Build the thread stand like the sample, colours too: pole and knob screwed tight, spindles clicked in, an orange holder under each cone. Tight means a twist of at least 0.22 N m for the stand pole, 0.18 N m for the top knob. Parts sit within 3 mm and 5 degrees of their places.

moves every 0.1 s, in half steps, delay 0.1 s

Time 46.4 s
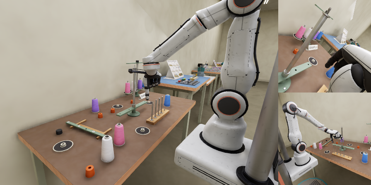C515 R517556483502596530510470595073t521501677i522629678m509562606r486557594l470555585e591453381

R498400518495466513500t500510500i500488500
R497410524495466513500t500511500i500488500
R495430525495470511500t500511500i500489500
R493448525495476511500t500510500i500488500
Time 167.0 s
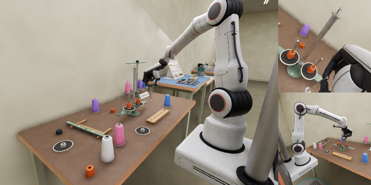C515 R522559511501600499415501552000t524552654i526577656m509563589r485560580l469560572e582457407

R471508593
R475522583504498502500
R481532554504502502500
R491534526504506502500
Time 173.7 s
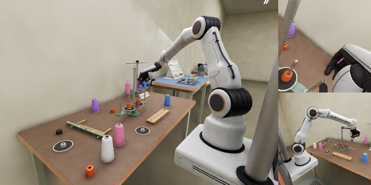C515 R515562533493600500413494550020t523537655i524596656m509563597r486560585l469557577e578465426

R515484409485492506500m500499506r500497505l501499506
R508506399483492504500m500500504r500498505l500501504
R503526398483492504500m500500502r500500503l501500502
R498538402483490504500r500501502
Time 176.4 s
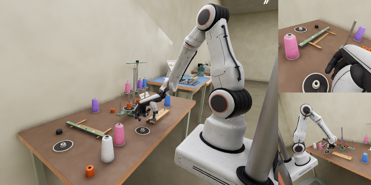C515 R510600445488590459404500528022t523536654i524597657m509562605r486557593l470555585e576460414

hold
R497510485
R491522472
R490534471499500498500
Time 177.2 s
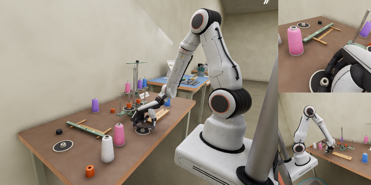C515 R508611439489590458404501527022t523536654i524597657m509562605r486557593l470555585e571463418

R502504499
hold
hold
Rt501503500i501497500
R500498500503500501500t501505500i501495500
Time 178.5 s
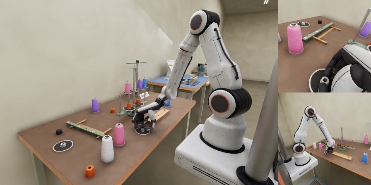C515 R508612440489591460404500528008t524544655i525585657m509562605r486557593l470555585e571464420

Rt500500499i500498499
Rt501503498i501496497m500500498r500500498l500500498
Rt501507496i501493495m500499495r500500496l501500496
Rt501509497i501492496r500500496
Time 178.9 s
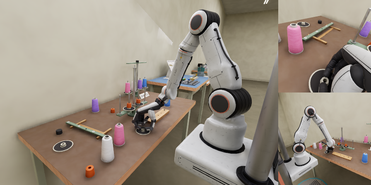C515 R508612440489591460404500528006t525545654i526583656m509562604r486557592l470555583e571464420

Rt501510497i501491496m500500495r500500496l501501496
Rm500500495r500500496l501501496
R500496500m500500496r500501496
R500482500500502500500m500500496r500501496l500501497
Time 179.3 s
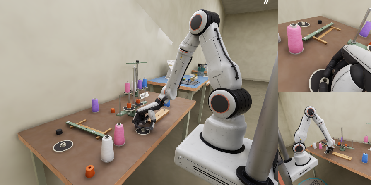C515 R508612440489591460404500528005t525546654i525583657m509561597r486557586l470556578e571464420

R500464500500508500500m500500496r499501496l500501497
R500440500500516500500m500500496r499501496l500501497
R494420499500524500500m500501497l500501497
R484406501500530500500m500502498r500502498l500501498
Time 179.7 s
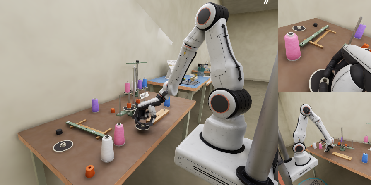C515 R507600440484591461408500539005t525546654i525583657m509561591r486558581l469558574e577457407

R475402503500532500500
R467402505500532500500m500502498r500502499l500501499
R461404507498532501500
R459410511497530499500
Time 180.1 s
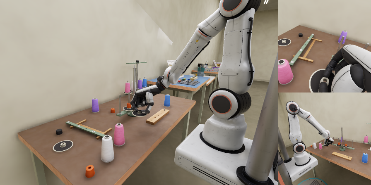C515 R500578442475591467421500561006t525546654i525583657m509564589r486560580l469559572e589453384

R457416515500528500500
R458422520500526500500
R461426522498524501500
R460426527498524501500
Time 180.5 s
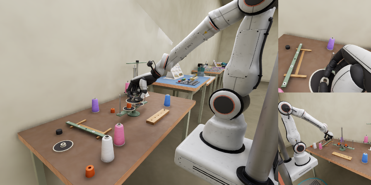C515 R491563445470591472433501574006t525546654i525583657m509564589r486560580l469559572e594453377

R461430532500524500500
R462436536500524500500
R463448542500526500500
R467460547500528500500
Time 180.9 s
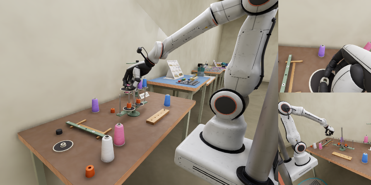C515 R482549453465591477447501585006t525546654i525583657m509564589r486560580l469559572e596453376

R469474546501530502500
R472492541501530502500
R475508534500530500500
R476522529500530500500
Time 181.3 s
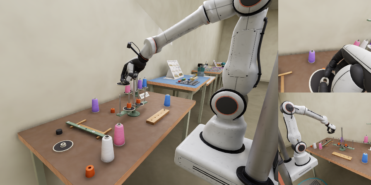C515 R474545464461591486470502595006t525546654i525583657m509564589r486560580l469559572e590453382

R480530524500530500500
R485540517500530500500
R487548514501530502500
R491550508501526502500
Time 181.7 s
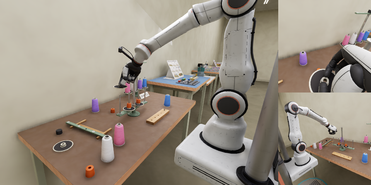C515 R470551469459591494489502599006t525546654i525583657m509564589r486560580l469559572e584453386

R496544505502520499500
R501532502502512499500
hold
R504502499500502500500
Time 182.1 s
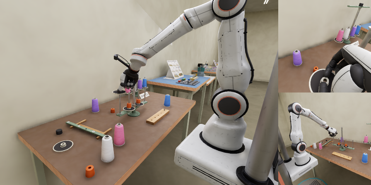C515 R469560470458591500501501600006t525546654i525583657m509564589r486560580l469559572e577454390

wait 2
R502498499
R502500499
R506506501498500501500
R507514503
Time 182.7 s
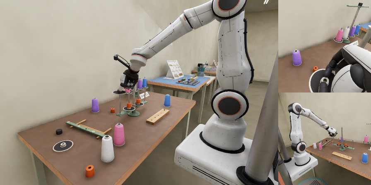C515 R469560470458591500501501600006t525546654i525583657m509564589r486560580l469559572e577454390

R506516501498500501500
R503518498
R503520501
R503522501
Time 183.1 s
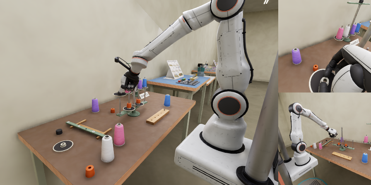C515 R470564470458591499502502600006t525546654i525583657m509564589r486560580l469559572e576454390

R502536499
R502552499
R502566499
R503568501
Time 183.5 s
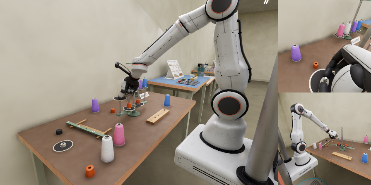C515 R470574470458591499501502600006t525546654i525583657m509564589r486560580l469559572e570456394

R502570499
R503568498
R502560499
R502552499
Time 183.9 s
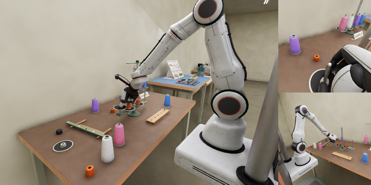C515 R470589470458591498501502600006t525546654i525583657m509564589r486560580l469559572e562459400

R503534501
R503516501
R503506501
hold
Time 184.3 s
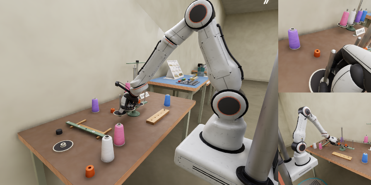C515 R470596470458591499501502600006t525546654i525583657m509564589r486560580l469559572e558461402

hold
R502500499t500507497i501493497
R502498499t500502499i500498499
Rt500499500i500501500
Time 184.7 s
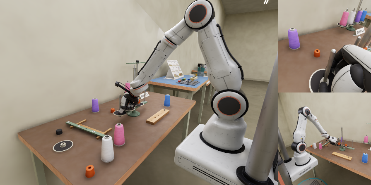C515 R470596470458591499501502600006t525546654i525583657m509564589r486560580l469559572e558461402

R502496499t500498500
R502486499t500498500i500502500
R504474499t500498500i500502500
R515462494500504500500t500495500i499507500m500499503r500499502l500499502
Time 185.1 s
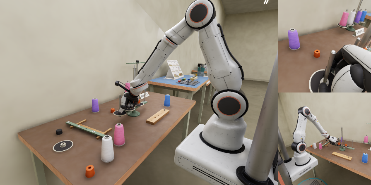C515 R470594470458591499502502600010t525543654i525585657m509564589r486560580l469559572e559461401

R529454485499510503500t499491501i498511500m500498509l501498505
R538446464499510503500t499494500m500497511r500498508l502496506
R544438443501510502500m500499510r500498506l501498507
R535444425500508500500m500500507
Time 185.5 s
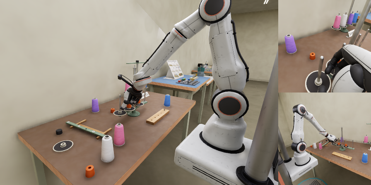C515 R476584465456590502508502600021t524536655i524596657m509561599r486558586l470556578e568456395

R522454409r500500503l500501504
R507466401498498501500m500500502r500500503l501500503
R492476396498494501500r500500503
R478486398498492501500m500500501r500500503l501499502
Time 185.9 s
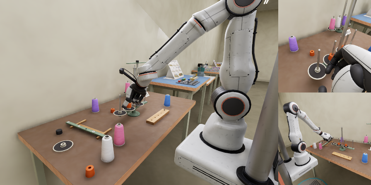C515 R480574445455589504511501599022t524536654i524596657m509561605r486558590l470556583e584453384

R468492398498490501500r500500503
R459498402497488499500
R451504408497488499500
R443508413497486502500
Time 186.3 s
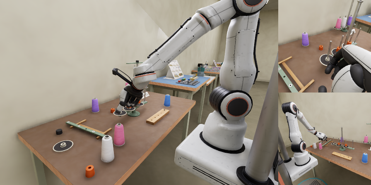C515 R472573423455589502504500600022t524536654i524596657m509561605r486558593l470555585e586453382

R436512418497486502500
R427516426498486501500
R420522434498488501500
R417526446498488504500
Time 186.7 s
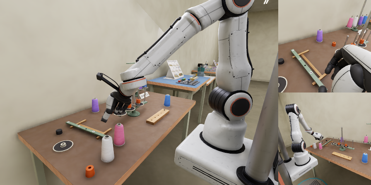C515 R455577403454589497495500600022t524536654i524596657m509561605r486558593l470555585e569455380

R412528456498488504500
R406532470498488504500
R407536484499490503500
R406544501499492503500
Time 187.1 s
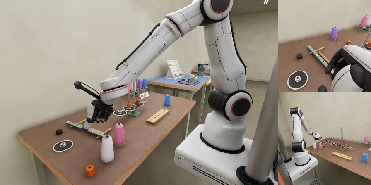C515 R438583396453588493488501599022t524536654i524596657m509561605r486558593l470555585e556459378

R411550515501492504500
R423558529499490506500
R438562533499490506500
R465556527501490504500
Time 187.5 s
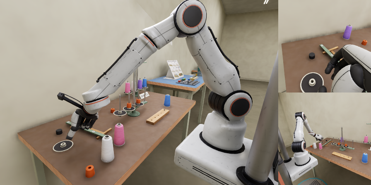C515 R419595400453588490481501598022t524536654i524596657m509561605r486558593l470555585e538470378

R486544515499492503500
R497522507499496503500
hold
R501500502501500502500
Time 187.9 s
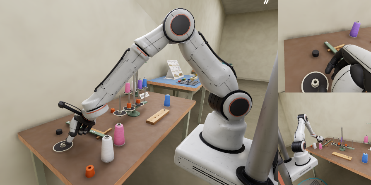C515 R415603402453587487476501597022t524536654i524596657m509561605r486558593l470555585e531475381

hold
R503498501
R500498500
R486502497
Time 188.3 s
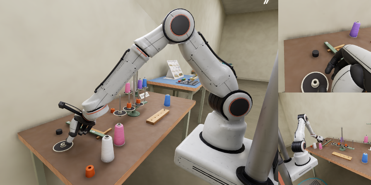C515 R415603402452587488476501597022t524536654i524596657m509561605r486558593l470555585e530476381

R472510495501498502500
R467522494
R471532493501500502500
R483532497
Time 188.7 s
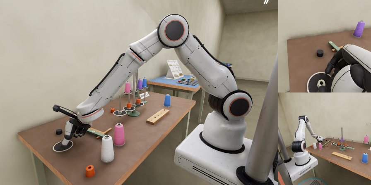C515 R409607401452587488475500597022t524536654i524596657m509561605r486558593l470555585e526480380

R496526498
R502512499
R503502501
R503498501
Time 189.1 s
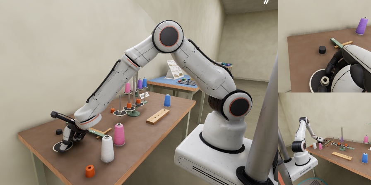C515 R407612401452587488476500597022t524536654i524596657m509561605r486558593l470555585e522484380

hold
Rt501503500i501497499
Rt501506500i501495499
Ri501495500
R503498501502500499500i500496500
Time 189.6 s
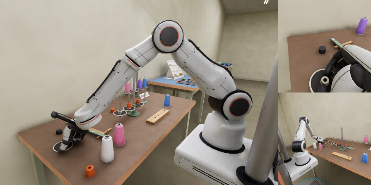C515 R407612401452587488476500597016t524540654i525593656m509561605r486558593l470555585e522484380

Ri500496500
Rt500501500i500495500
Rt500503500i501495500
Rt500504500i501495500
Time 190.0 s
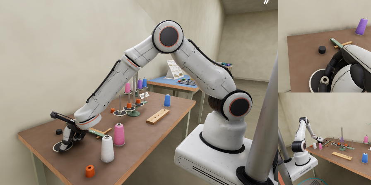C515 R408612401452587489476499597011t525542654i525588656m509561605r486558593l470555585e522484380

Rt500504500i501495500
Rt500499500i500499500
Rt500502499i500498499m500500499r500500499l500500499
Rt500505498i500495497m500500496r500500496l500500496
Rt501509497i501492496m500499495l501500496
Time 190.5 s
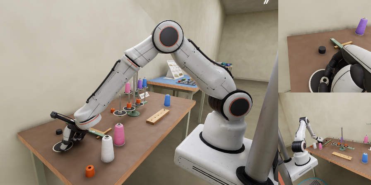C515 R408612401452587489476499597006t525545654i525584656m509561604r486558592l470555583e522484380

Rm500500495r499500496l501501496
R502496499t501509497i502491497m500500495r499500496l501501496
Rm500500496r500500496
Rm500500496r500501496l501501497
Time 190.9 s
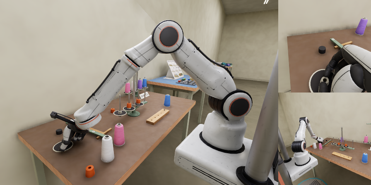C515 R408612401452587489476499597005t525546655i526583656m509561597r486557587l470556579e522484380

Rt500510496m500500496r500501496l500501497
Rm500500496r500501496l500501497
Rm500501496r500501496l500501497
hold
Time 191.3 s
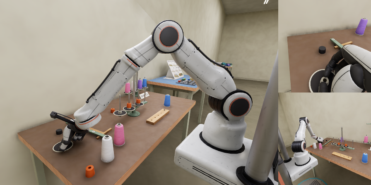C515 R408612401452587489476499597005t524546655i526583657m509562592r486559581l470558574e522484380

Rt501509496m500502498r499502498l500501498
hold
hold
R504478502
R503458508498496501500
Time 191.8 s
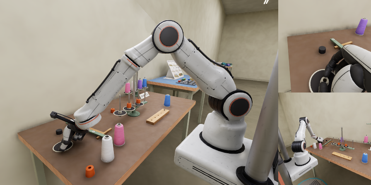C515 R408612401452587489476499597006t525546655i526583657m509564590r486560580l469559572e523483380

R503434522498492501500
R503422539499490498500
R505416560499490498500
R507418578500490500500
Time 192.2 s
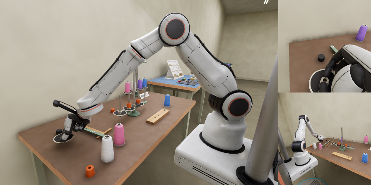C515 R408600405453587486471500596006t525546655i526583657m509564590r486560580l469559572e529477383

R510426588500492500500
R511432590500494500500
R512438591
R514440595501496502500
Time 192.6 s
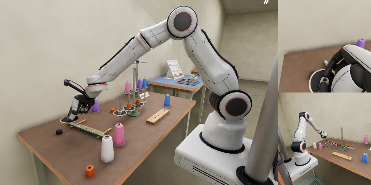C515 R409582426454587482465500594006t525546655i526583657m509564590r486560580l469559572e539469393

R518444597
R523444596500498500500
R525446597500498500500
R528448597502498499500
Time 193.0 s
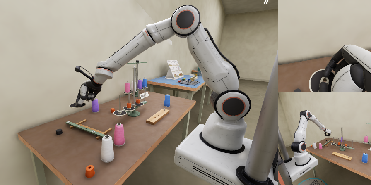C515 R413570447454587481463500593006t525546655i526583657m509564590r486560580l469559572e545467400

R531448598503498501500
R535448593
R540450594500498500500
R545452593500496500500
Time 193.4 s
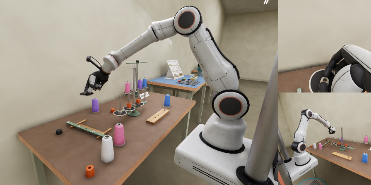C515 R418561465454587481462500592006t525546655i526583657m509564590r486560580l469559572e549466404

R548454591
R551454589
R557454587503498501500
R562456583
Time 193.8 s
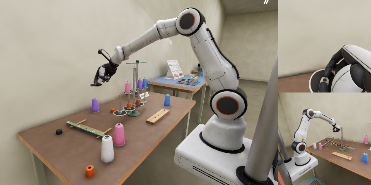C515 R430550488455587480460500591006t525546655i526583657m509564590r486560580l469559572e555466412

R567458580500498500500
R573460578500496500500
R579466572
R584468569500498500500
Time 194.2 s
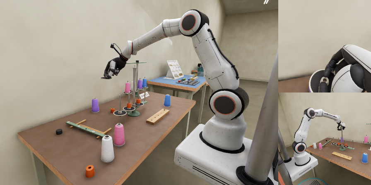C515 R442542504455587479458500591006t525546655i526583657m509564590r486560580l469559572e559466416

R588472564500496500500
R592478560502496499500
R596484555502496499500
R599488548500496500500
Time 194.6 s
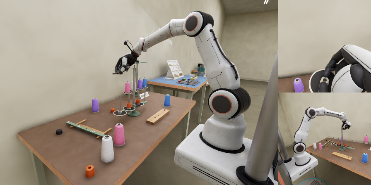C515 R464536520456587478455499589006t525546655i526583657m509564590r486560580l469559572e567465420

R603496543499494498500
R605504539499494498500
R604514535500492500500t502509496i501491495m500500499r500501499l500501500
R605524532500492500500
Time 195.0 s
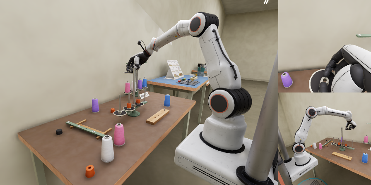C515 R483535529457587477452499588006t525546655i526583657m509564590r486560580l469559572e572465423

R599538527499490498500
R591550520499488498500
R576566515499486498500
R558576511500486500500
